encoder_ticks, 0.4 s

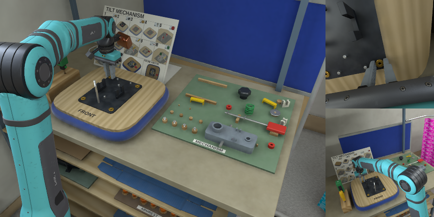R joints 23 9 99 0 73 21, 683 -261 75, 0 0 -100, 70 72 0, 19. Base. Camera -415 -235 739, 76 -18 -63, -25 -97 -1
2308,2147,3169,2051,2875,2290,19,0,0,2048

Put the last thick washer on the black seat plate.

2309,2148,3174,2051,2869,2289,16,0,0,2048
